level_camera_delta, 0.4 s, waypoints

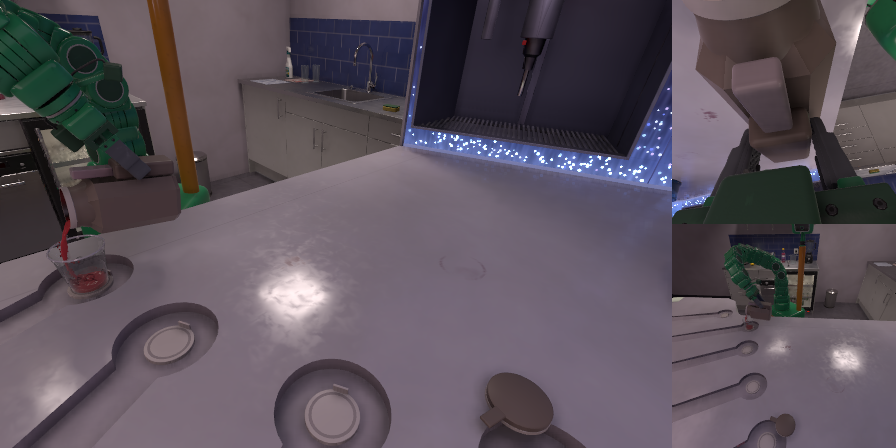R -354 232 597, 38 84 38, -70 0 72, 52. Camera 1370, 2 49 87, 100 -4 0

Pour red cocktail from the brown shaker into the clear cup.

R498497498501500498490
